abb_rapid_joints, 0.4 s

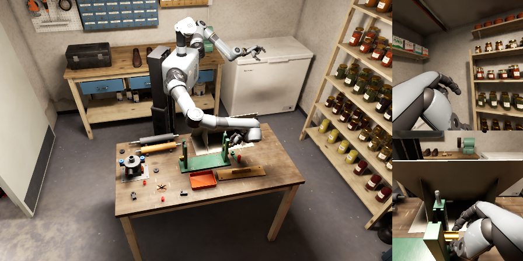R joints 53 58 -57 75 115 -102 -63, 482 -297 147, -51 -24 -83, -23 96 -14, 3, tips 17 35 123, 25 63 124, 6 45 63, -14 43 56. L joints 94 128 -128 127 -22 -54 160, 517 532 380, 80 18 -57, -25 -77 -58, 40, tips 17 -8 123, 27 -85 125, 6 -44 75, -13 -40 67. Torso joints 747. Base. Camera 636 -1461 1288, -23 71 -66, 95 32 1
T_ROB_R: MoveAbsJ [53.3,57.9,-57.3,75.2,114.5,-102.0,-63.1], vmax, fine, tool0;
T_ROB_R: g_MoveTo 2.7;
T_ROB_R: Set_thumb [16.8,35.1,122.6];
T_ROB_R: Set_index [25.0,63.4,124.1];
T_ROB_R: Set_middle [5.6,45.2,63.3];
T_ROB_R: Set_ring [-13.6,42.8,56.0];
T_ROB_L: MoveAbsJ [94.2,127.8,-128.4,127.0,-21.5,-54.0,159.7], vmax, fine, tool0;
T_ROB_L: g_MoveTo 40.3;
T_ROB_L: Set_thumb [16.8,-7.7,123.4];
T_ROB_L: Set_index [27.0,-85.1,125.1];
T_ROB_L: Set_middle [5.6,-43.8,75.0];
T_ROB_L: Set_ring [-13.1,-40.3,66.7];
Set_torso [746.8];
Set_base [0.0,0.0,0.0];

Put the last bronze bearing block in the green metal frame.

T_ROB_R: MoveAbsJ [52.3,54.4,-60.1,70.4,112.4,-99.0,-66.7], vmax, fine, tool0;
T_ROB_R: g_MoveTo 0.0;
T_ROB_R: Set_thumb [23.4,59.8,112.3];
T_ROB_R: Set_index [23.2,39.0,113.5];
T_ROB_R: Set_middle [5.6,44.8,63.7];
T_ROB_R: Set_ring [-13.5,42.8,55.9];
T_ROB_L: MoveAbsJ [94.2,127.8,-128.5,127.0,-21.7,-53.9,159.8], vmax, fine, tool0;
T_ROB_L: g_MoveTo 40.8;
T_ROB_L: Set_thumb [16.7,-7.7,123.4];
T_ROB_L: Set_index [26.6,-85.2,125.3];
T_ROB_L: Set_middle [5.6,-44.2,74.8];
T_ROB_L: Set_ring [-13.2,-40.5,66.1];
